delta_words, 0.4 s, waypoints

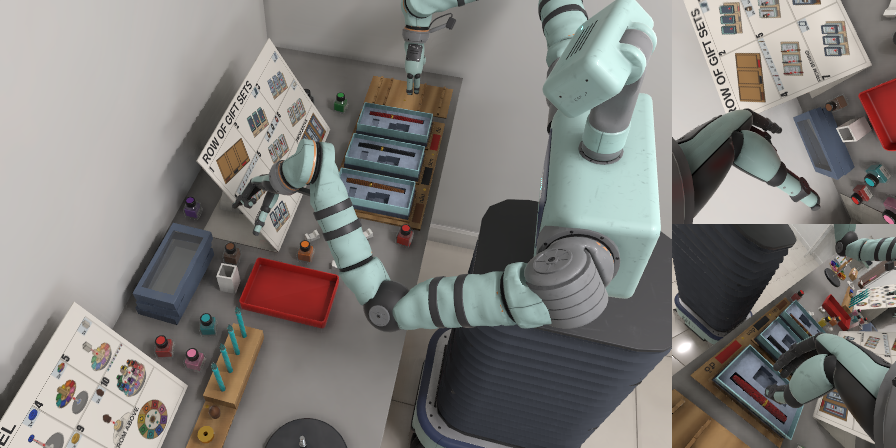R 194 990 1197, 8 98 19, -26 20 -95, 20, tips 13 23 105, 20 55 105, 5 55 105. L -180 928 730, -55 66 -51, 51 -21 -83, 61, tips 13 11 103, 13 -89 104, 5 -37 62. Base. Camera 1142, 0 79 61, 100 0 0

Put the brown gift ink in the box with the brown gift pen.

R right 0 close 1t500500500i500499500m500500500 L left 1 down 7 away 31 tipaway 46 ccw 13 tipright 23t499500500i501500500m500499499 B500500500
